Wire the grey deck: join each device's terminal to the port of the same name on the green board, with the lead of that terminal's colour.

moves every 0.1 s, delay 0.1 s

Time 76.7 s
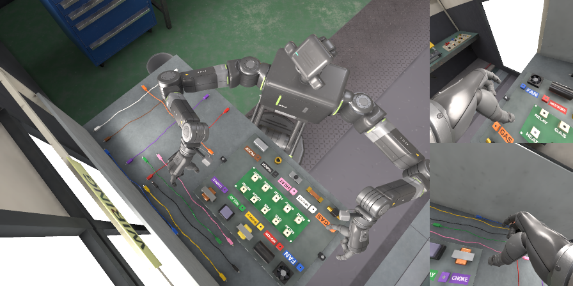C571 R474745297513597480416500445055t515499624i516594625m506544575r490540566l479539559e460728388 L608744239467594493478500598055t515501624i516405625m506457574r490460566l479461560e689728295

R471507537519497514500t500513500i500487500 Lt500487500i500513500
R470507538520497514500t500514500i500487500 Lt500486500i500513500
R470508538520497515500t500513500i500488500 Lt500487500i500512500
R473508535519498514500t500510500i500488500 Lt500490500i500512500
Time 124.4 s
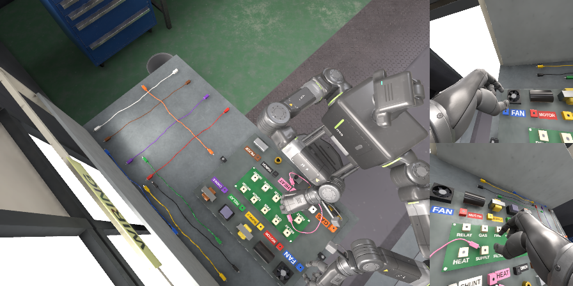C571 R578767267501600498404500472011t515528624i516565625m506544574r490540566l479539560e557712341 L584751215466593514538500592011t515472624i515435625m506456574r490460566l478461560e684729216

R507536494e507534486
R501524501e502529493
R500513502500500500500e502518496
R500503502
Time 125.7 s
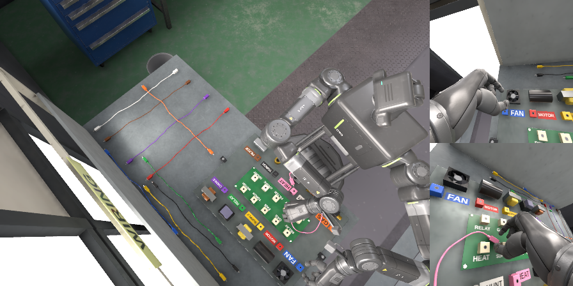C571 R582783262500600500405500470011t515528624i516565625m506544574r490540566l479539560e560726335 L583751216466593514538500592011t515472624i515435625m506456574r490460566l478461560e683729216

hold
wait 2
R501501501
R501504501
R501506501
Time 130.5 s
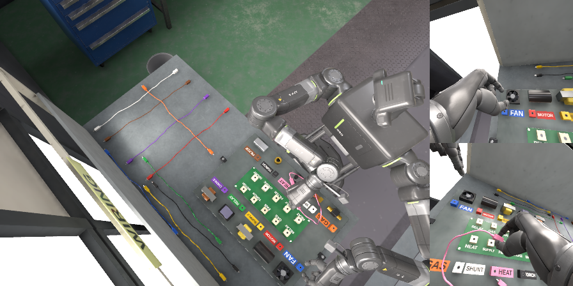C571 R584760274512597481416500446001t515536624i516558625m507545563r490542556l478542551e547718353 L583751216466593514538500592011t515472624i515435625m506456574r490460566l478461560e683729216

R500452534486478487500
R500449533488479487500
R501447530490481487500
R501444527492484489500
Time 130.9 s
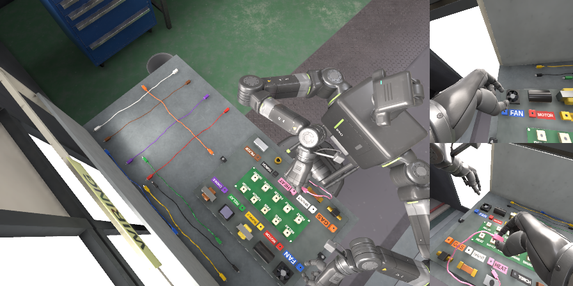C571 R585740287535589470436500423001t515536624i516558625m507545563r490542556l478542551e538723379 L583751216466593515538500592011t515472624i515435625m506456574r490460566l478461560e683729216

R500443524494487490500
R500441521495490492500
R501443519497493494500t503515495r500501500
R501447516498495496500
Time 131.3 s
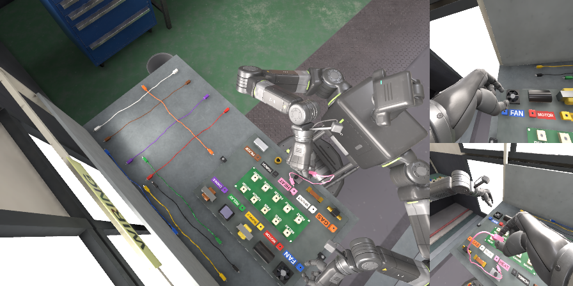C571 R586716296551581470450499414001t515536624i516558625m507545563r490542556l478542551e537721390 L583751216466593515538500592011t515472624i515435625m506456574r490460566l478461560e683729216

R501454512499497497500e504478495
R501464509
R501471507500499500500
R501477506
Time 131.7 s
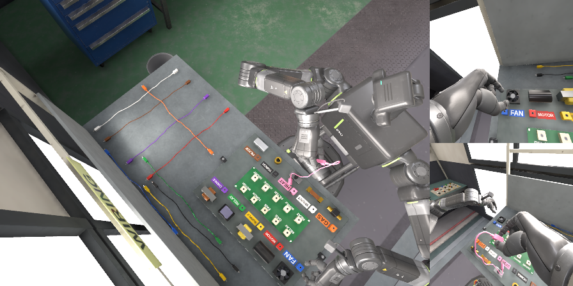C571 R586699300554579471453500412001t516536624i516558625m507545563r490543556l478542551e539712390 L583751216466593515538500592011t515472624i515435625m506456574r490460566l478461560e683729216

R500481505
R500484504
R501485504
R501485504
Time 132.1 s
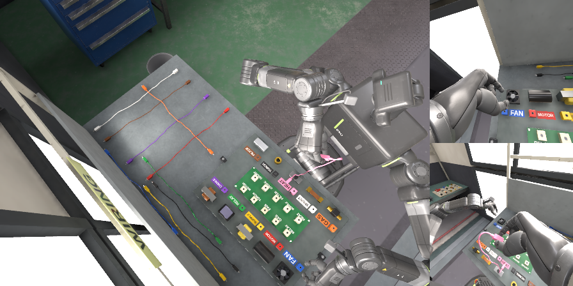C571 R586691302554579472454500411001t516536624i516558625m507545563r490543556l478542551e540707389 L583751216466593514538500592011t515472624i515435625m506456574r490460566l478461560e683729216

R501485504
R500486504
R500487503
R501488503
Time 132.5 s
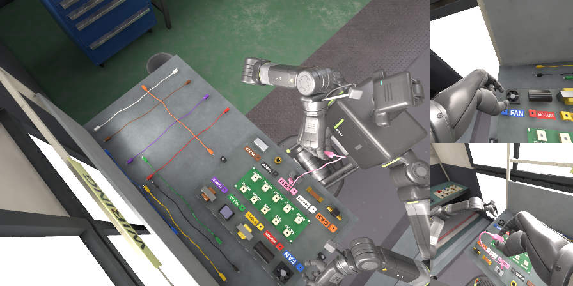C571 R586685302554579471453500411001t516536624i516558625m507545563r490543556l478542551e541703388 L583751216466593514538500592011t515472624i515435625m506456574r490460566l478461560e683729216

R501487503
R501486504
R500484504
R500481504
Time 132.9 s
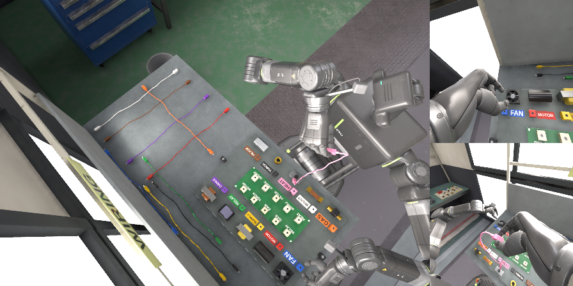C571 R587680303554579472454500411001t516536624i516558625m507545563r490543556l478542551e543700387 L583751216466593514538500592011t515472624i515435625m506456574r490460566l478461560e683729216

R500478504
R501474504e509482496
R501470504e512477497
R501463505e515475493
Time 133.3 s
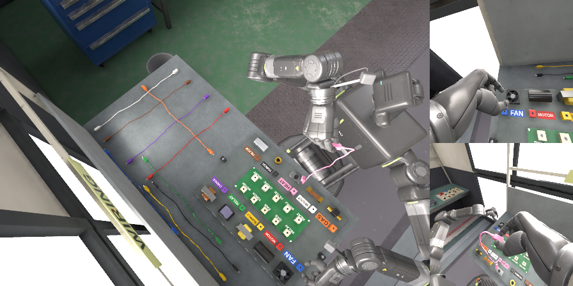C571 R586671304554579472454500411001t516536624i516558625m507545563r490543556l478542551e545694385 L583751216466593514538500592011t515472624i515435625m506456574r490460566l478461560e683729216

R501458505e519472487
R501455504e523469485
R501453503
R501454503
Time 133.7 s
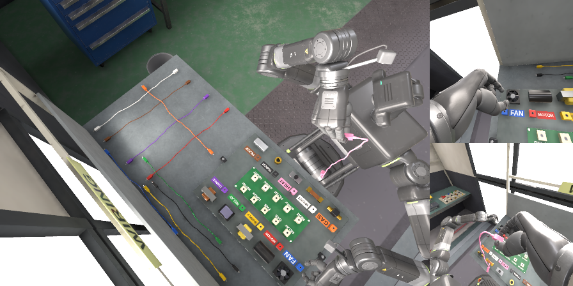C571 R587653305554579472454500411001t516536624i516558625m507545563r490543556l478542551e553683383 L583751216466593514538500592011t515472624i515435625m506456574r490460566l478461560e683729216

R501457503
R500468503
R500481502
R499492502
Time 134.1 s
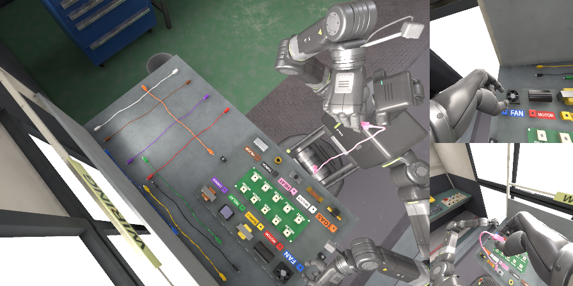C571 R587638305554579472454500411001t516536624i516558625m507545563r490543556l478542551e564671378 L583751216466593514538500592011t515472624i515435625m506456574r490460566l478461560e683729216

hold
hold
hold
hold
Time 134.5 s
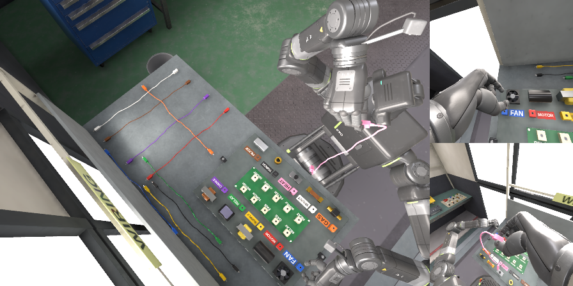C571 R586637305554579472454500411001t516536624i516558625m507545563r490543556l478542551e566669377 L583751216466593515538500592011t515472624i515435625m506456574r490460566l478461560e683729216

hold
R501501503
hold
hold
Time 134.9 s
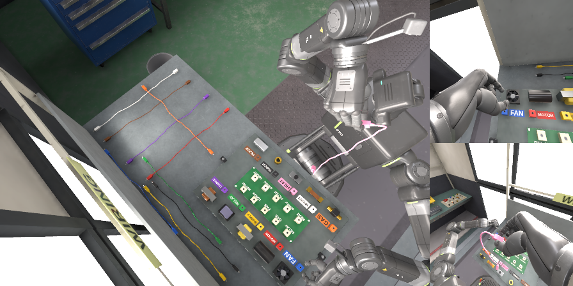C571 R587637305554579472453500411001t516536624i516558625m507545563r490543556l478542551e566669377 L583751216466593515538500592011t515472624i515435625m506456574r490460566l478461560e683729216

R501500502
hold
hold
hold
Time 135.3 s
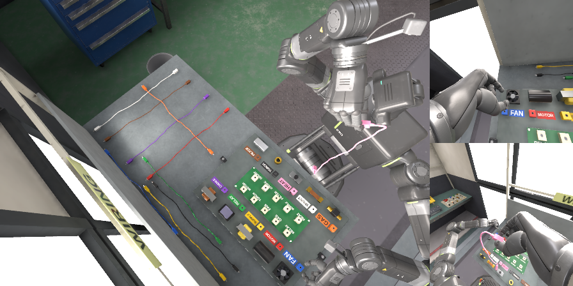C571 R587637305554579472453500411001t516536624i516558625m507545563r490543556l478542551e566669377 L583751216466593515538500592011t515472624i515435625m506456574r490460566l478461560e683729216

hold
hold
hold
hold
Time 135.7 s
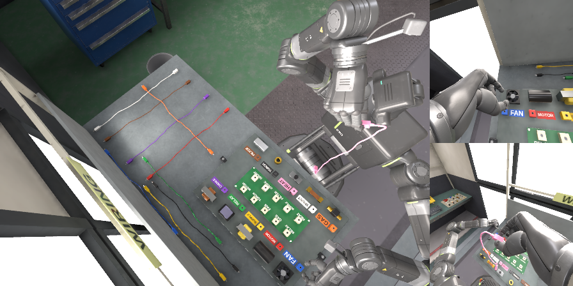C571 R587637305554579472454500411001t516536624i516558625m507545563r490543556l478542551e566669377 L583751216466593514538500592011t515472624i515435625m506456574r490460566l478461560e683729216

hold
hold
hold
hold
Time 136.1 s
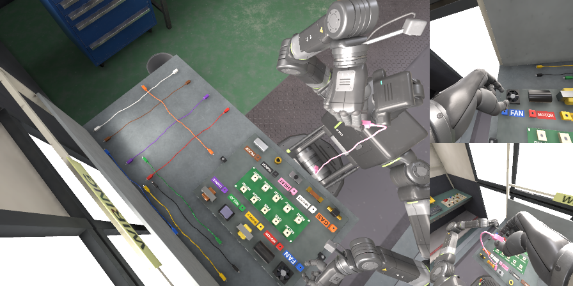C571 R587637305554579472454500411001t516536624i516558625m507545563r490543556l478542551e566669377 L583751216466593514538500592011t515472624i515435625m506456574r490460566l478461560e683729216

hold
hold
hold
hold
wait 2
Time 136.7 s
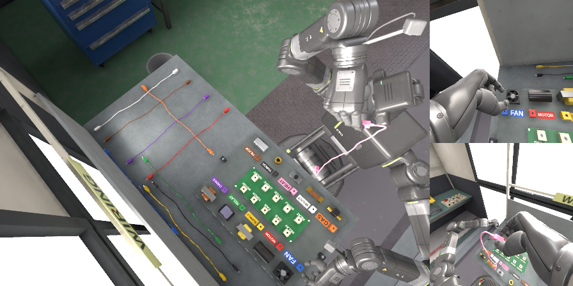C571 R587637305554579472454500411001t516536624i516558625m507545563r490543556l478542551e566669377 L583751216466593514538500592011t515472624i515435625m506456574r490460566l478461560e683729216

R499500504
R495500507499501500500
R488500513499505500500
R481500518500509500500
R476500523500513499500
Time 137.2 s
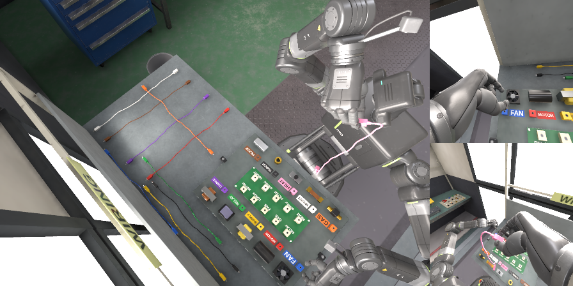C571 R584637307553579470451499413001t516536624i516558625m507545563r490543556l478542551e565670379 L583751216466593515538500592011t515472624i515435625m506456574r490460566l478461560e683729216

R475500525500515500500
R474500526500516500500
R474499525500516500500e499499520
R473500525500517500500
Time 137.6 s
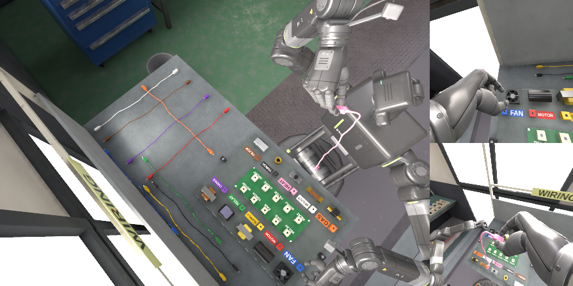C571 R574637316547579460435500424001t516536624i516558625m507545563r490543556l478542551e562671388 L583751216466593515538500592011t515472624i515435625m506456574r490460566l478461560e683729216

R473500525500517500500
R474500525500517500500
R474500524500516500500
R474500525500516501500
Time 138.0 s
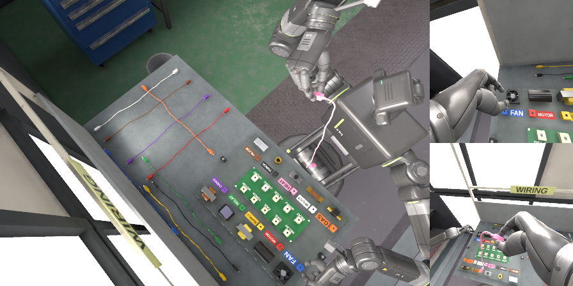C571 R563637325536578450419500442001t516536624i516558625m507545563r490543556l478542551e562672397 L583751216466593514538500592011t515472624i515435625m506456574r490460566l478461560e683729216

R474500524500516501500
R474500525500516500500
R474500524500515500500
R474499524500514500500
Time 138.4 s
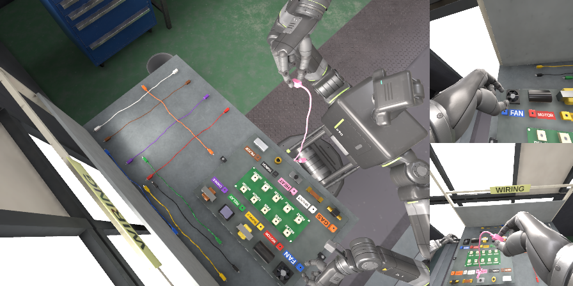C571 R551637334524579443408500462001t516536624i516558625m507545563r490543556l478542551e562672403 L583751216466593515538500592011t515472624i515435625m506456574r490460566l478461560e683729216

R474500524500514500500
R474500524500513500500e503499507
R473500524500512500500e503499507
R474499524500511500500
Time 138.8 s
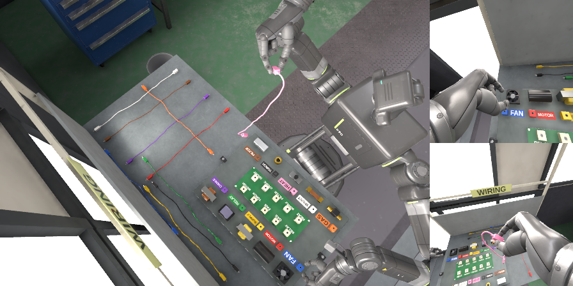C571 R540637343512579439402500480001t516536624i516558625m507545563r490543556l478542551e563673408 L583751216466593515538500592011t515472624i515435625m506456574r490460566l478461560e683729216

R474500523500509500500
R473500524500507501500t503515495
R473500524500505501500
R473500524
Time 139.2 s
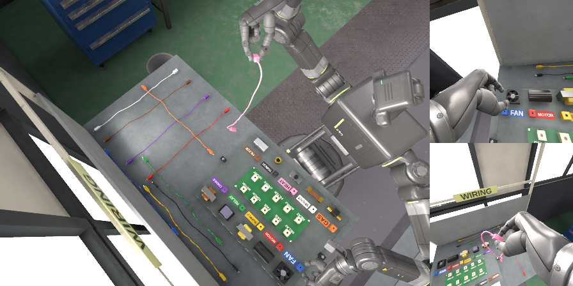C571 R528637352504579438400500493001t516536624i516558625m507545563r490543556l478542551e563673411 L583751216466593515538500592011t515472624i515435625m506456574r490460566l478461560e683729216

R475500522
R482500516
R490500510
R496500505
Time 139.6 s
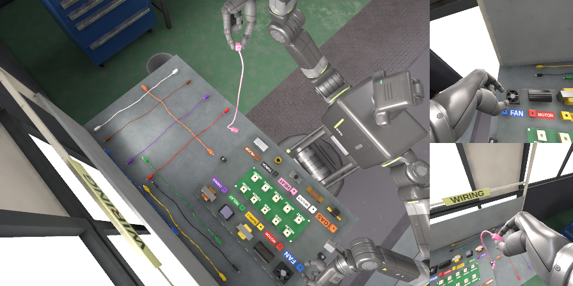C571 R518637361503579438400500495001t517536624i516558625m507545563r490543556l478542551e564673411 L583751216466593514538500592011t515472624i515435625m506456574r490460566l478461560e683729216

hold
hold
hold
hold
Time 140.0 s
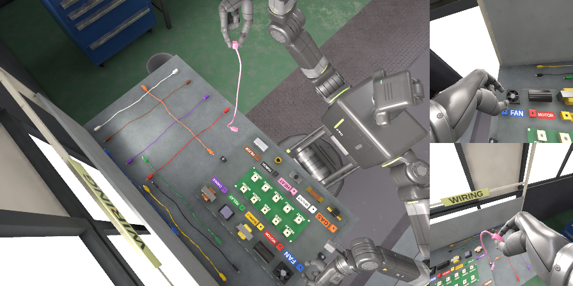C571 R517637361502579438400499495001t517536624i516558625m507545563r490543556l478542551e564673411 L583751216466593515538500592011t515472624i515435625m506456574r490460566l478461560e683729216

hold
hold
hold
R501503502
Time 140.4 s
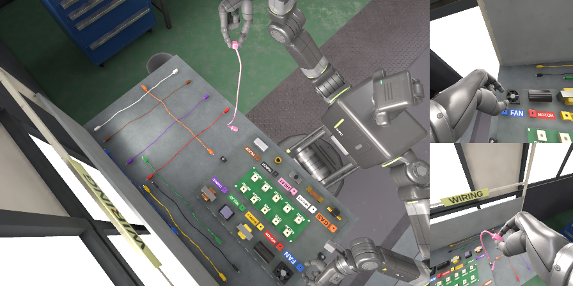C571 R517637361502579438400499496001t517536624i516558625m507545563r490543556l478542551e564673411 L583751216466593514538500592011t515472624i515435625m506456574r490460566l478461560e683729216

R501508502
R500514502
R500520503
R500526503e488522516
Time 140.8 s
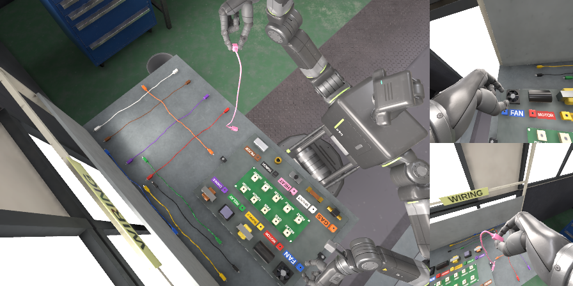C571 R517640361502579438400499496001t517536624i516558625m507545563r490543556l478542551e561676414 L583751216466593515538500592011t515472624i515435625m506456574r490460566l478461560e683729216

R500531502e488525519
R501534502
R501535502
R501537502
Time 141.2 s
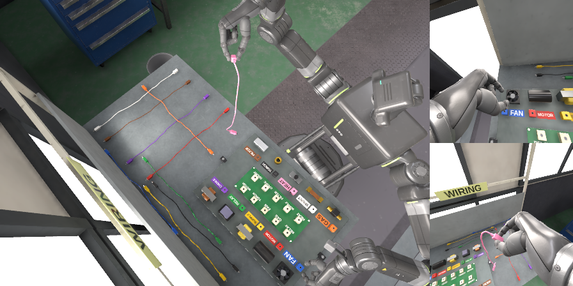C571 R517652361502579438400499496001t517536624i516558625m507545563r490543556l478542551e557686423 L583751216466593515538500592011t515472624i515435625m506456574r490460566l478461560e683729216

R500536502
R500534502
R501531502
R501528502
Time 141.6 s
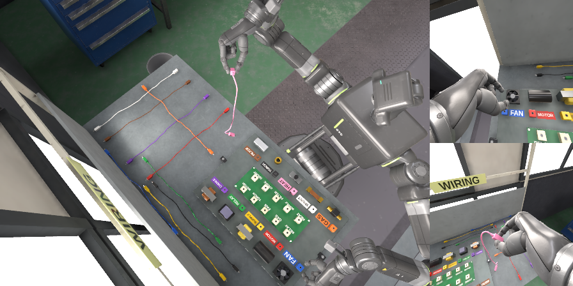C571 R517667361502579438400499496001t517536624i516558625m507545563r490543556l478542551e554698431 L583751216466593515538500592011t515472624i515435625m506456574r490460566l478461560e683729216

R500524502
R500517502500500499500
R501511502
R501508502e501502503
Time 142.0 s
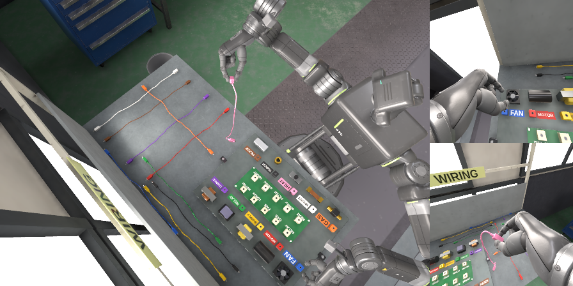C571 R517677361502579438400500496001t517536624i516558625m507545563r490543556l478542551e554705436 L583751216466593515538500592011t515472624i515435625m506456574r490460566l478461560e683729216

R500506502
R500504502
R500503502
hold
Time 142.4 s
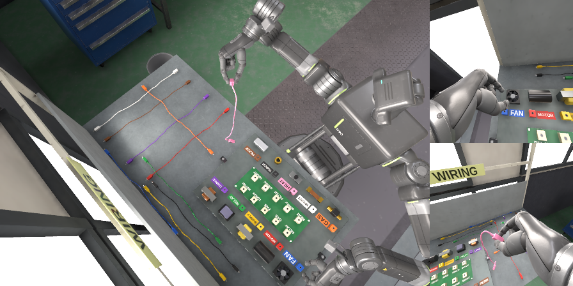C571 R517680361503579438400500496001t517536624i516558625m507545563r490543556l478542551e555707438 L583751216466593514538500592011t515472624i515435625m506456574r490460566l478461560e683729216

hold
R501498502
R501497502t501514495
R500496502
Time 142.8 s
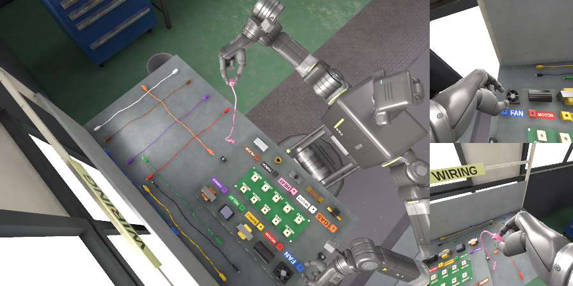C571 R517680361503579438400500496001t517536624i516558625m507545563r490543556l478542551e555707438 L583751216466593515538500592011t515472624i515435625m506456574r490460566l478461560e683729216

R500496502
R500496502
R501496502
R501495502
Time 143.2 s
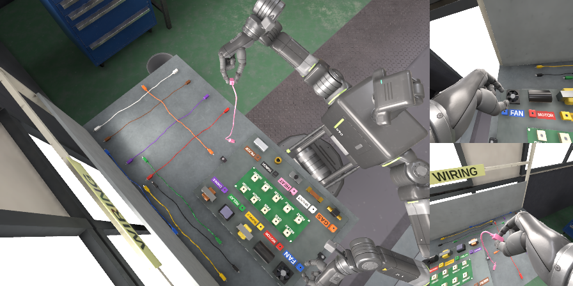C571 R517678361503579438400500496001t516536624i516558625m507545563r490543556l478542551e555706437 L583751216466593514538500592011t515472624i515435625m506456574r490460566l478461560e683729216

R500494502
R500493502
R500491502
R501490502
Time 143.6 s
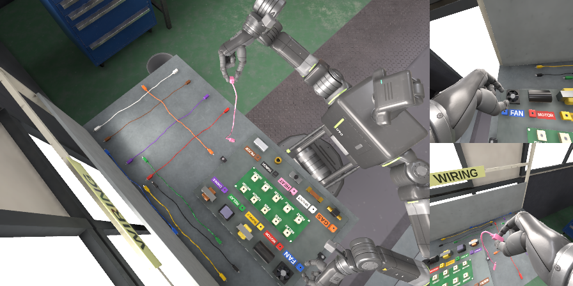C571 R517676361503579438400500496001t516536624i516558625m507545563r490543556l478542551e554704436 L583751216466593514538500592011t515472624i515435625m506456574r490460566l478461560e683729216

R501490502
R501493502
R500496502
hold
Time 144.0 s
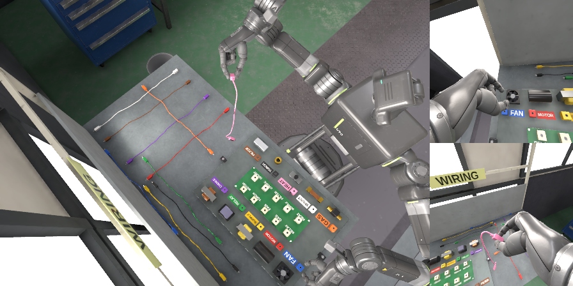C571 R517672361503579438400500496001t516536624i516558625m507545563r490543556l478542551e554702434 L583751216466593514538500592011t515472624i515435625m506456574r490460566l478461560e683729216

hold
hold
hold
R501497502
